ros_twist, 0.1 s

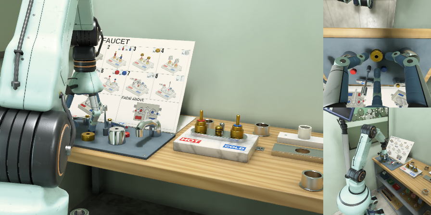R 380 262 47, -1 -1 -100, 36 93 -1, 45, tips 0 -30 147, 26 15 147, -26 15 147. Base. Camera -411 -476 387, 82 51 -26, 53 -85 1

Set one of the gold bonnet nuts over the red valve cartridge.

twist: {linear: {x: 0.011, y: -0.010, z: -0.021}, angular: {x: 0.00, y: -0.09, z: 0.00}}
gripper: {position: 0.045}
thumb: {thumb_x: 0.000, thumb_y: 0.000, thumb_z: 0.000}
index: {index_x: 0.000, index_y: 0.000, index_z: 0.000}
middle: {middle_x: 0.000, middle_y: 0.000, middle_z: 0.000}
cmd_vel: {linear: {x: 0.000, y: 0.000}, angular: {z: 0.00}}
